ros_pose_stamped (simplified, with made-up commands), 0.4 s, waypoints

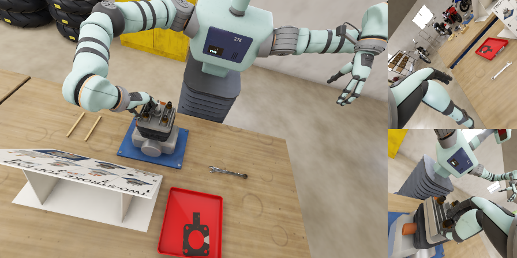R 518 -235 222, -13 14 -98, -69 70 20, 23, tips 13 22 104, 20 57 105, 5 57 105. L 392 328 397, 0 0 -100, -100 0 0, 81, tips 13 10 103, 18 -89 104, 3 -90 105. Base. Camera 871 -115 665, -60 8 -79, -14 97 20
right_pose: {position: {x: 0.5184, y: -0.2351, z: 0.2223}, orientation: {x: 0.379, y: -0.920, z: -0.093, w: 0.035}}
right_gripper: {position: 0.0226}
right_thumb: {thumb_x: 0.0129, thumb_y: 0.0216, thumb_z: 0.1043}
right_index: {index_x: 0.0203, index_y: 0.0567, index_z: 0.1055}
right_middle: {middle_x: 0.0051, middle_y: 0.0567, middle_z: 0.1055}
left_pose: {position: {x: 0.3919, y: 0.3284, z: 0.3967}, orientation: {x: 0.707, y: -0.707, z: -0.002, w: 0.000}}
left_gripper: {position: 0.0806}
left_thumb: {thumb_x: 0.0127, thumb_y: 0.0103, thumb_z: 0.1033}
left_index: {index_x: 0.0178, index_y: -0.0890, index_z: 0.1043}
left_middle: {middle_x: 0.0034, middle_y: -0.0895, middle_z: 0.1052}
base: {forward: 0.0000, left: 0.0000, turn_left: 0.000}

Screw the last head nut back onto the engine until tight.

right_pose: {position: {x: 0.5185, y: -0.2307, z: 0.2256}, orientation: {x: 0.723, y: -0.689, z: -0.042, w: 0.039}}
right_thumb: {thumb_x: 0.0128, thumb_y: 0.0217, thumb_z: 0.1038}
right_index: {index_x: 0.0203, index_y: 0.0574, index_z: 0.1050}
right_middle: {middle_x: 0.0051, middle_y: 0.0559, middle_z: 0.1045}
left_pose: {position: {x: 0.3912, y: 0.3295, z: 0.3966}, orientation: {x: 0.707, y: -0.707, z: -0.001, w: 0.000}}
base: {forward: 0.0005, left: 0.0002, turn_left: 0.000}
